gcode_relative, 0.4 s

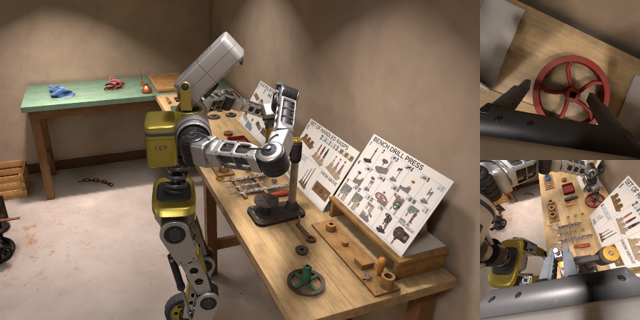R 340 -26 424, -14 69 -71, 98 20 1, 12. L 547 559 50, 32 13 -94, 38 -93 0, 110. Base. Camera 14 -1520 1005, 13 89 -44, 99 -14 1

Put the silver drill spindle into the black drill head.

T1 G91 G1 X0.5 Y0.0 Z-46.2 A0.0 B0.0 C0.0 S0.0
